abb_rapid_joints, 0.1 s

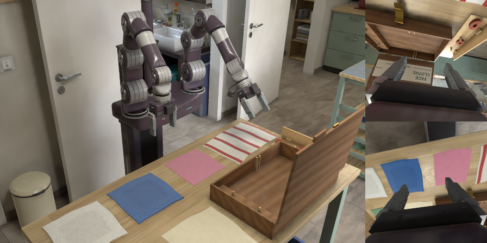R joints 13 -4 11 123 0 50 -13, 326 -253 234, 0 0 -100, 0 100 0, 94. L joints -10 -6 36 104 -55 7 62, 515 133 239, 66 -1 -75, 1 100 -1, 94. Torso joints 751. Base. Camera 1303 -1083 953, -63 61 -47, 69 72 0
T_ROB_R: MoveAbsJ [13.4,-3.6,10.8,122.8,0.0,50.0,-13.5], vmax, fine, tool0;
T_ROB_R: g_MoveTo 94.0;
T_ROB_L: MoveAbsJ [-9.6,-5.6,36.1,104.3,-54.9,6.9,61.6], vmax, fine, tool0;
T_ROB_L: g_MoveTo 94.0;
Set_torso [751.1];
Set_base [0.0,0.0,0.0];

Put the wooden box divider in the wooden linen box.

T_ROB_L: MoveAbsJ [-4.0,13.4,9.0,116.4,-43.5,3.2,46.5], vmax, fine, tool0;
Set_base [-0.3,0.2,0.0];
